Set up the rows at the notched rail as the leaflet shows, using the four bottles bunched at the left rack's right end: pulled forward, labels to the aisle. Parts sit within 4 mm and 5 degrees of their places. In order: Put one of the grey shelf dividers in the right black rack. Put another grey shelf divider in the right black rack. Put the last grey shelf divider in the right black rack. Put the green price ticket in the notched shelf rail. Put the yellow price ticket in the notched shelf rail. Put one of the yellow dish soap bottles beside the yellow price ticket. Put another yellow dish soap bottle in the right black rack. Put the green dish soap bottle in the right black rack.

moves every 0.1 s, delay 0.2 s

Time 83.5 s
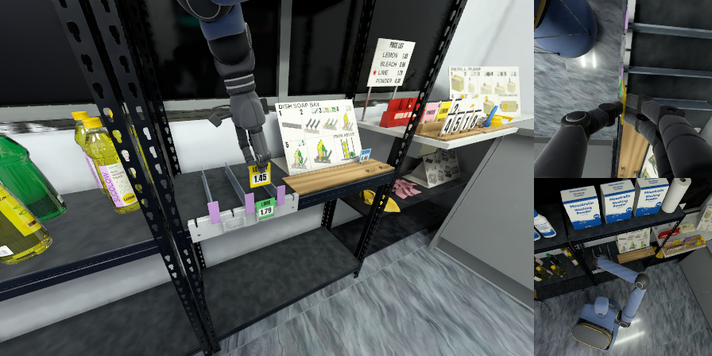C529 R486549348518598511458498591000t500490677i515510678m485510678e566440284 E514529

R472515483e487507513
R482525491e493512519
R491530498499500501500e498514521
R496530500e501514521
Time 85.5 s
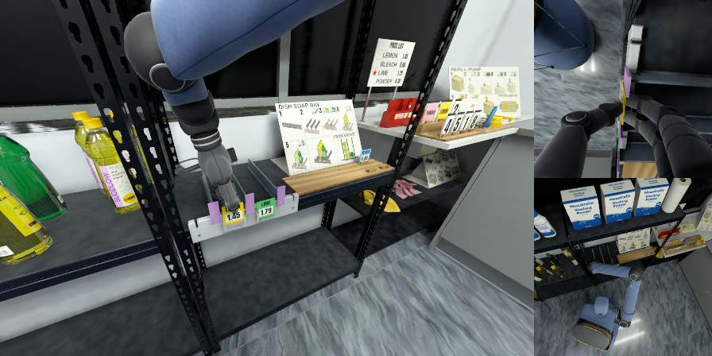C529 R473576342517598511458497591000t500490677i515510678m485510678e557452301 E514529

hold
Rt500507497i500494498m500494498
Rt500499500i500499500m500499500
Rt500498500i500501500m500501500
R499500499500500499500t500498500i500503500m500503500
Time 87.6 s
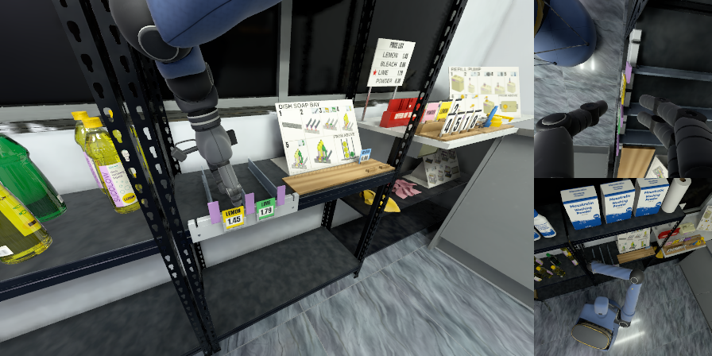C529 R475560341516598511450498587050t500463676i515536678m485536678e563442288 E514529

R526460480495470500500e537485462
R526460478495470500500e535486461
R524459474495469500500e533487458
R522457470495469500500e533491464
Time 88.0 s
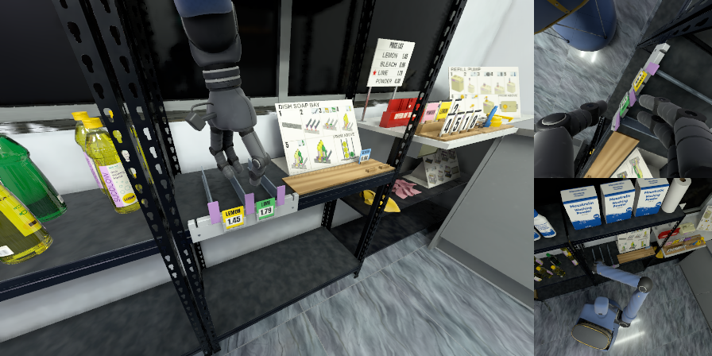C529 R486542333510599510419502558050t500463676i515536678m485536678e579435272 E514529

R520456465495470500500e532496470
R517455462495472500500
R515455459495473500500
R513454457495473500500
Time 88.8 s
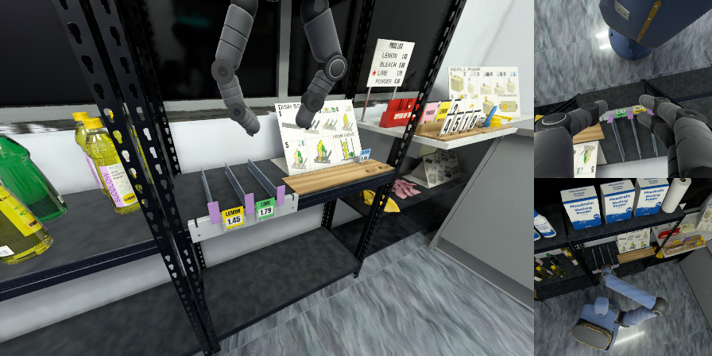C529 R501508304501600503402501482050t500463676i515536678m485536678e597429239 E514529

R503486487497492499500e498498494
hold
R498499499499499499500
R498500499
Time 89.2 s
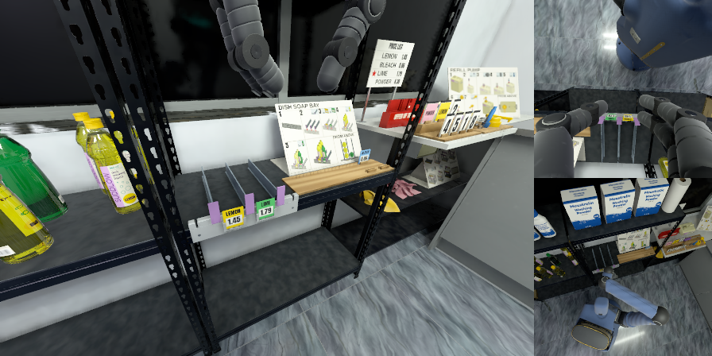C529 R505498294500600499408500460050t500463676i515536678m485536678e597428229 E514529

hold
hold
hold
R498500500
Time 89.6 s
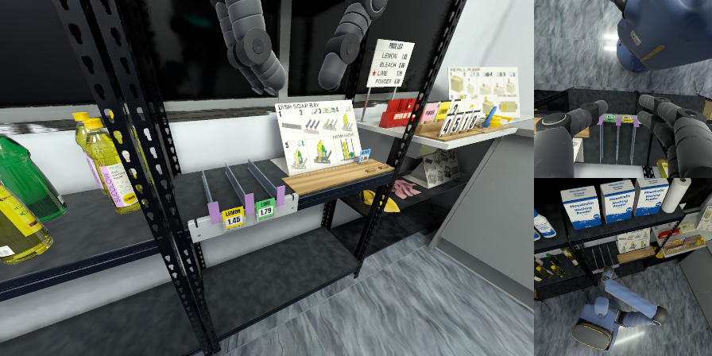C529 R505498294501600499408500460050t500463676i515536678m485536678e597427228 E514529

hold
hold
hold
B499502500
B498508502
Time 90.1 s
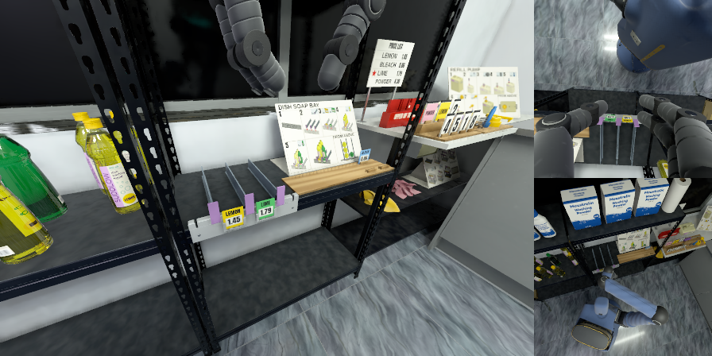C529 R504498294501600499408500460050t500463676i515536678m485536678e596427228 E514529

B495516506
B492525509
B489534512
B487542514
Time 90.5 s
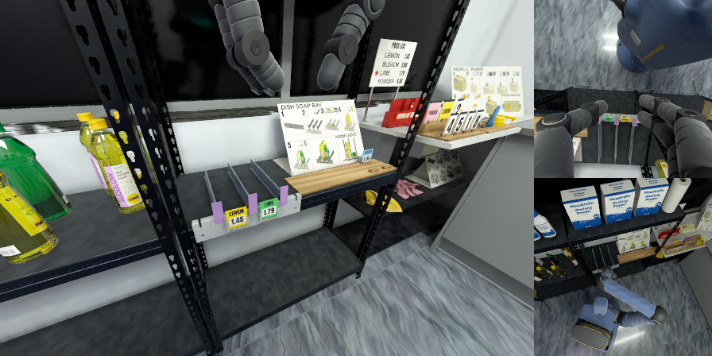C529 R504498294500600499408500460050t500463676i515536678m485536678e595427229 E514529

B485549517
B482555519
B480560521
B479563522
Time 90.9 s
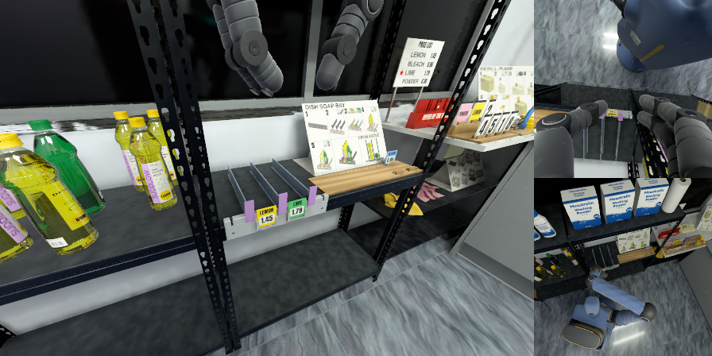C529 R504498294501600499408500460050t500463676i515536678m485536678e596427229 E514529

B479566523
B478568523
B478569523
B478567523
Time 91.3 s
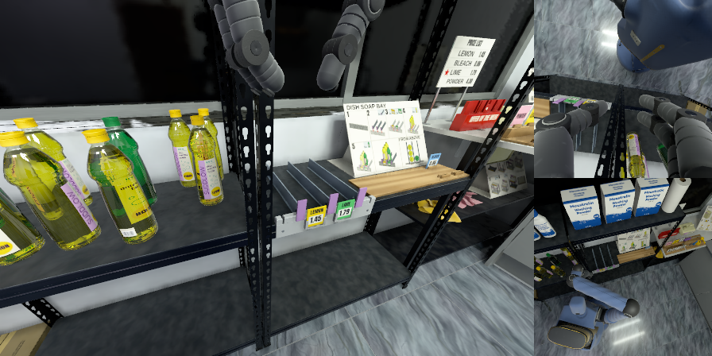C529 R504498294501600499408500460050t500463676i515536678m485536678e592427229 E514529

B479565522
B480561521
B481557520
B483551518
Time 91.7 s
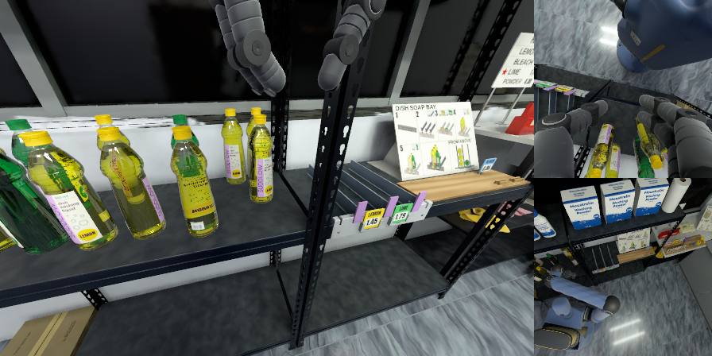C529 R505498294501600499408500460050t500463676i515536678m485536678e593427229 E514529

B486544515
B489537512
B491529510
B493520507
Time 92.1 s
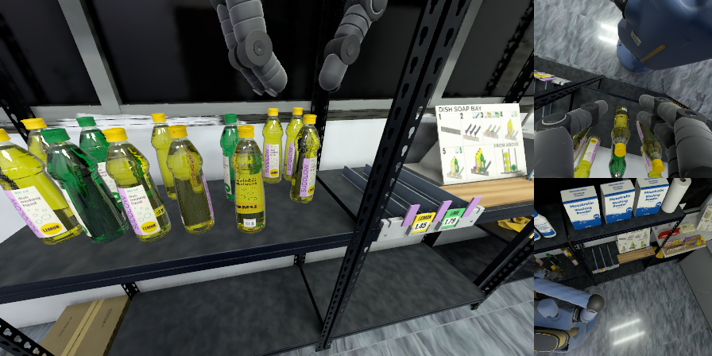C529 R505498294501600499408500460050t500463676i515536678m485536678e595427229 E514529

B496511504
hold
hold
hold
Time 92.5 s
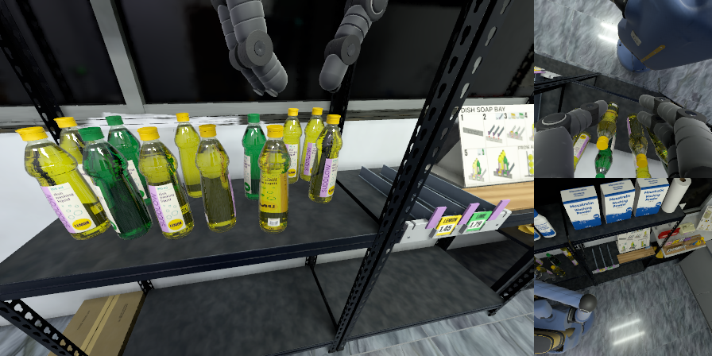C529 R505498294501600499408501460050t500463676i515536678m485536678e597427228 E514529

hold
hold
hold
hold
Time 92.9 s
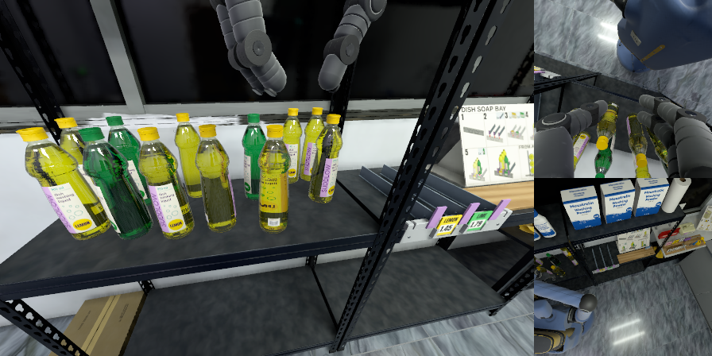C529 R504498294501600499408500460050t500463676i515536678m485536678e596427229 E514529

R503502507500492500500
R507506515500482500500
R513511525500471500500
R517514532500463500500
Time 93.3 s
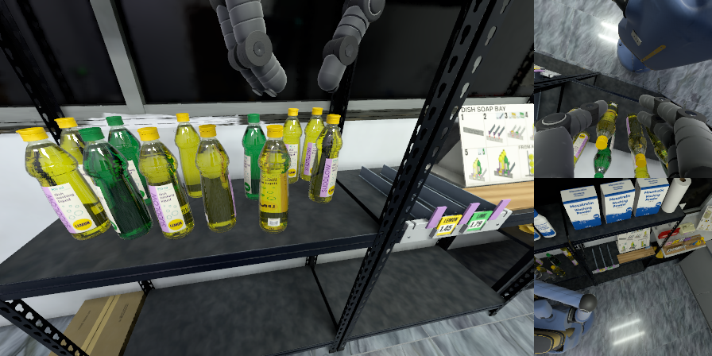C529 R506499296501600499412500453050t500463676i515536678m485536678e596427229 E514529

R520515536501458500500
R521516538501456501500
R522516540501456501500e497499503
R523515543501457500500e492498506
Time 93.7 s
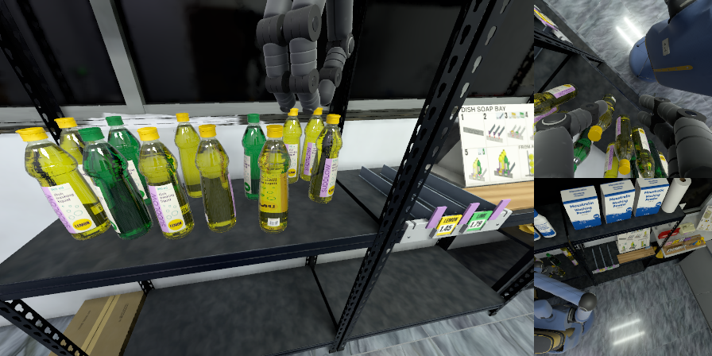C529 R513505310501600498450499413050t500463676i515536678m485536678e596428231 E514529

R523512546502461500500e497503521
R524510550502467500500e505509538
R524507552501476500500e505512544
R523503552501484499500e495508537
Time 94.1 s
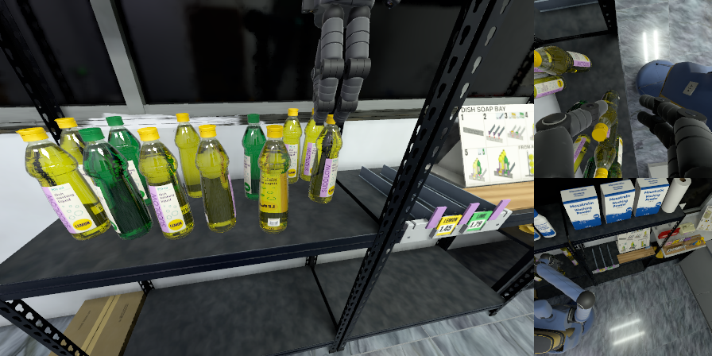C529 R523511329500600498508498400050t500463676i515536678m485536678e595429240 E514529

R521501551501489499500e484503528
R520499550502491499500e479500523
R519499547502492499500
R518499543501493499500
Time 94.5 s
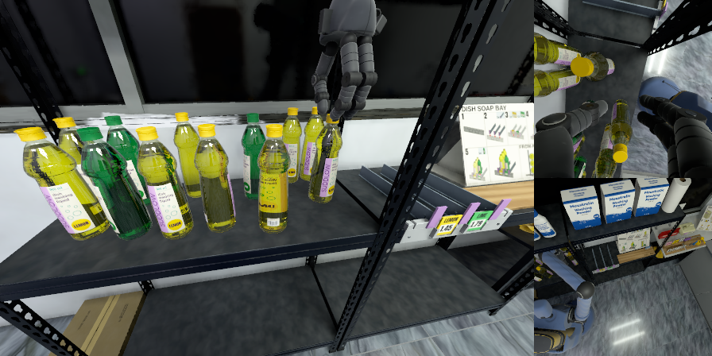C529 R533513351499600498531498405050t500463676i515536678m485536678e589431253 E514529

R514499533501495499500
R509499523
R504498511502499499500
hold
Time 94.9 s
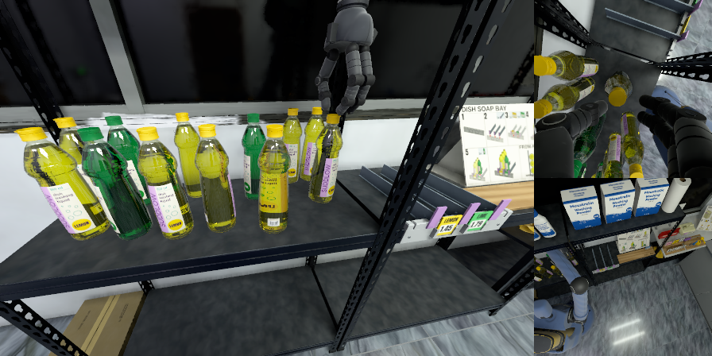C529 R541513367500600498540498408050t500463676i515536678m485536678e582431260 E514529

hold
hold
hold
hold
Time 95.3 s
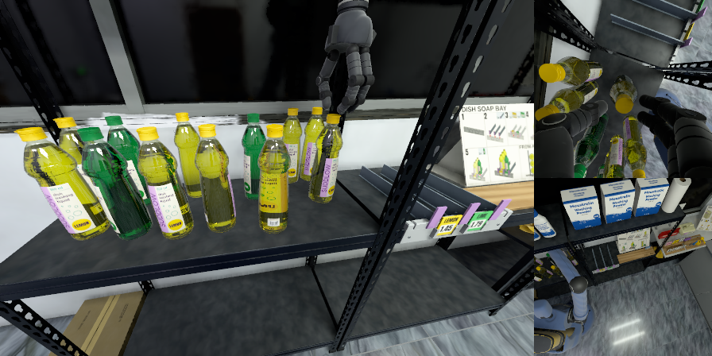C529 R542513369500600499541499409050t500463676i515536678m485536678e582431261 E514529

R498498499
R497498499
hold
hold
hold
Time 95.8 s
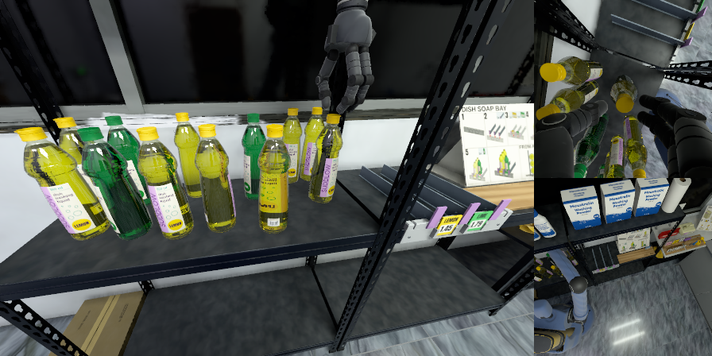C529 R541513369500600499540499409050t500463676i515536678m485536678e581431261 E514529

R498505497
R498512495500500501500
R498516496
R499518498
R498517499
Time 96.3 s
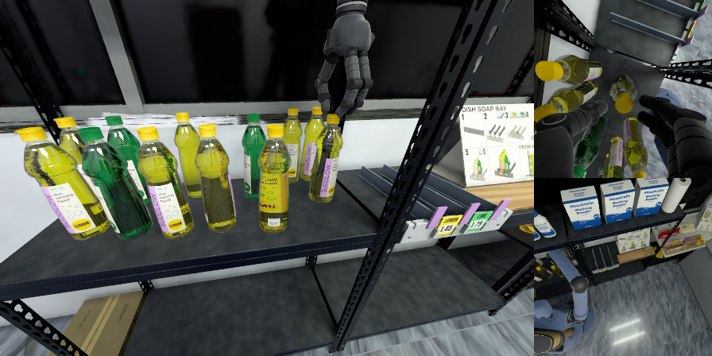C529 R541516368500600499540499409050t500463676i515536678m485536678e585432261 E514529

R499513499e514508511
R499506499e510506508
Re504504505
hold
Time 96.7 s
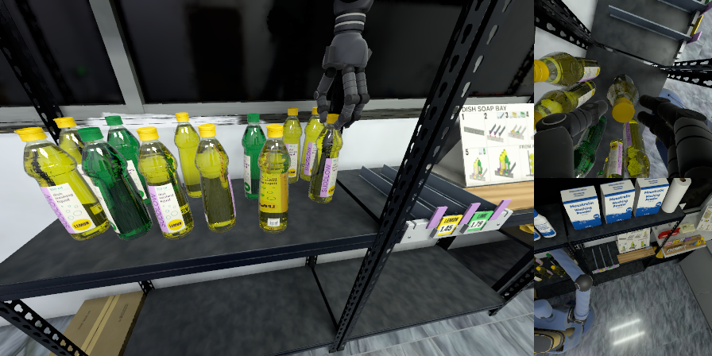C529 R541523368500600499540500409050t500463676i515536678m485536678e592436265 E514529

hold
Rt500503500i500496500m500495499
Rt500511500i500488500m500487499
Rt500511500m500488500
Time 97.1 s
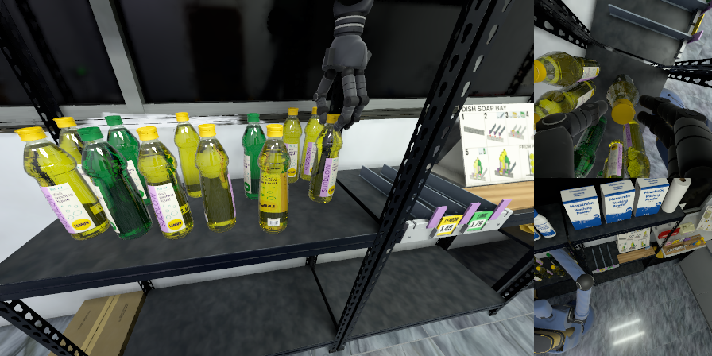C529 R541523368500600499540500409049t500464676i515535678m485535678e592436265 E514529

Rt500511500i500488500m500489500
Rt500511500i500488500m500489500
Rt500501499i500500499m500500499
Rt500508496i500497497m500496497
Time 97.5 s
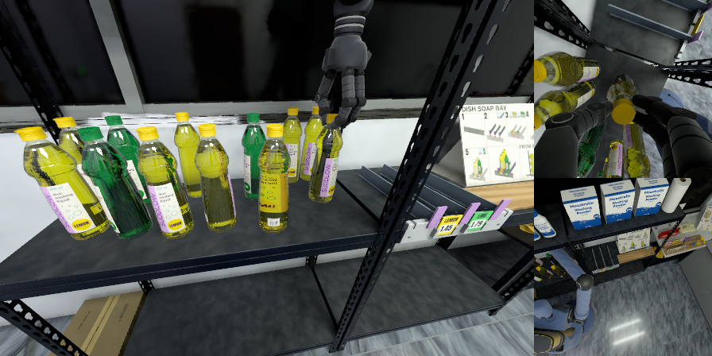C529 R541523368499600499540500409024t500475677i515521678m485521678e592436265 E514529

Rt500517492i500490495m500490495
Rt500521491i500485494m500485494
R499495499
R498491498499500499500t500520492i500483495m500484495
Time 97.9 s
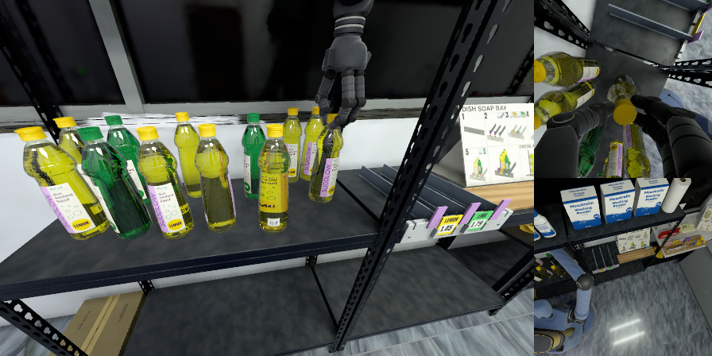C529 R541524368500600499540500409021t500478675i515521677m485521677e592436265 E514529

R498487496i500483494
R497484493499500499500
R498484486m500484494
R497481479499500499500
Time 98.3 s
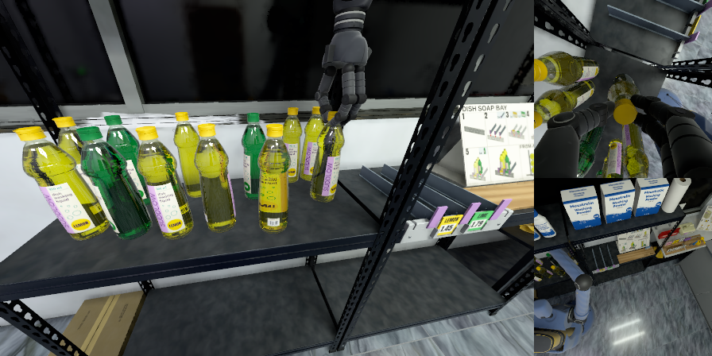C529 R541521367500600498540498409021t500478675i515521677m485521677e589435264 E514529

R496483471
R494488464498500500500
R496493458
R495494454499501500500
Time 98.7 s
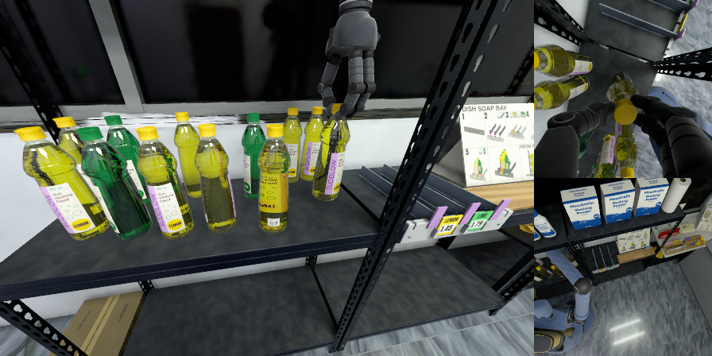C529 R539516355501600497540497409021t500478675i515521677m485521677e591431255 E514529

R494493452e521498471
R494492451e518498470
R494490451e517499469
R494489452e515500469
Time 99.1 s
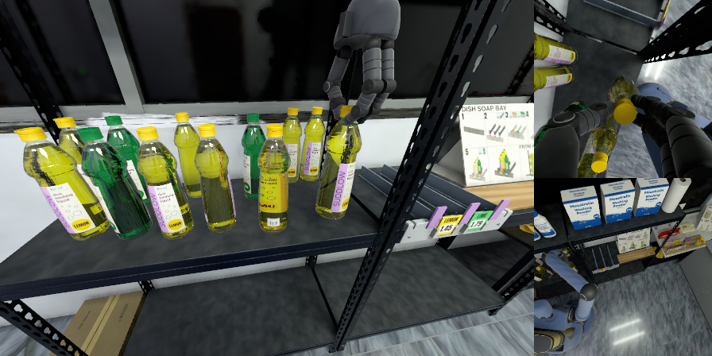C529 R538515335501600497540497408021t500478675i515521677m485521677e600431242 E514529

R493487452e513499469
R493487451499501500500e513500470
R493488451e517504475
R493490453498501500500e519507483
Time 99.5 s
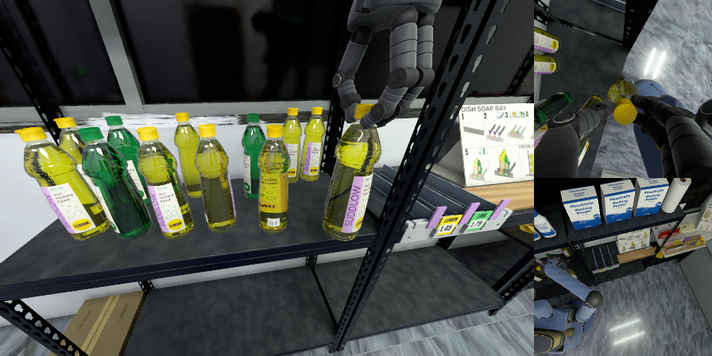C529 R536512318501600498539497408021t500478675i515521677m485521677e606431232 E514529

R494491457e519508489
R494492461e517507491
R494494468
R495495475
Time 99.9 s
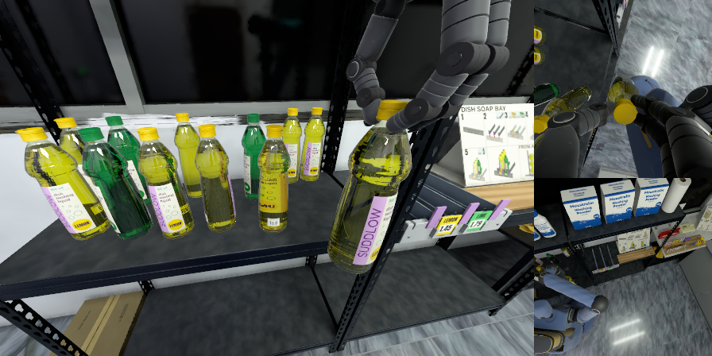C529 R534509297501600497538497408021t500478675i515521677m485521677e616435223 E514529

R495496483
R496496489
hold
hold
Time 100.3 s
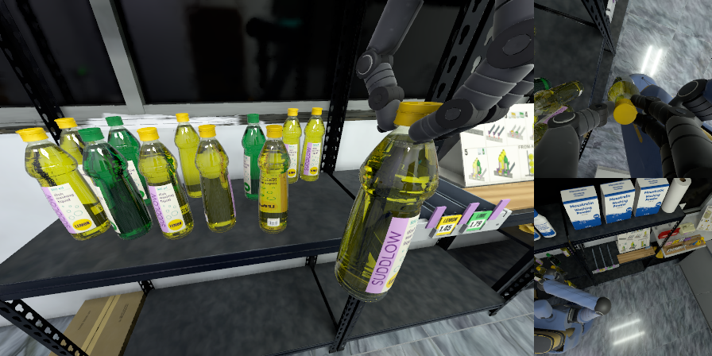C529 R532508289501600497538496408021t500478675i515521677m485521677e618436220 E514529

R499497499
hold
hold
hold
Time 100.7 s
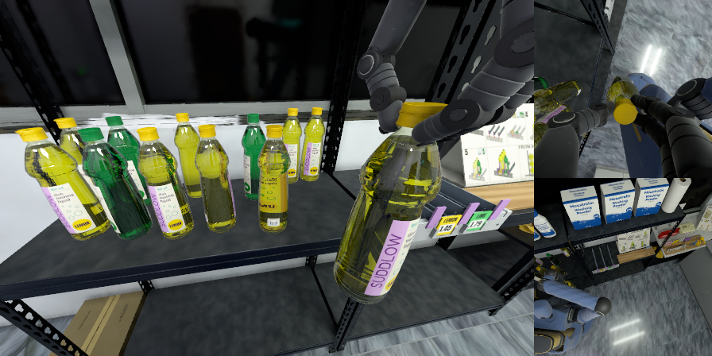C529 R532508289501600496538496408021t500478675i515521677m485521677e618436220 E514529

B501499500
B504493499
B508485497
B512476495
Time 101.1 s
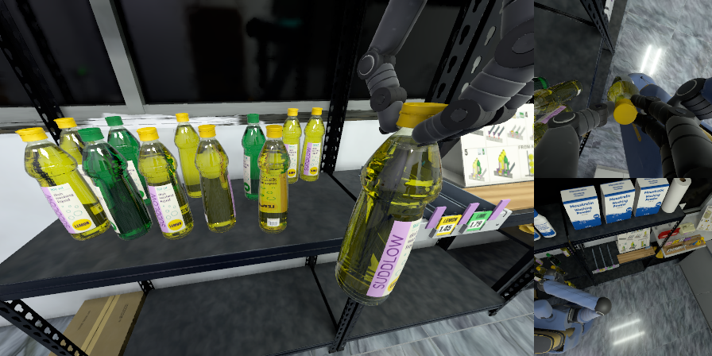C529 R533508289501600496538496408021t500478675i515521677m485520677e619436221 E514529

B516468493
B520461492
B523455491
B526449490
